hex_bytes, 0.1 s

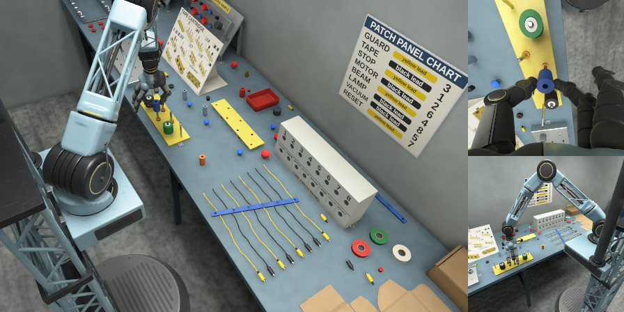R -296 1102 1261, 0 100 1, -96 1 -29, 27, tips 0 -27 175, 30 95 176, 0 23 178, -30 95 176. Base. Camera 1228, 5 76 65, 100 -6 0

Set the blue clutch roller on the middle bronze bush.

804800866800800800EC5800800800800800800800800800800800800800800800
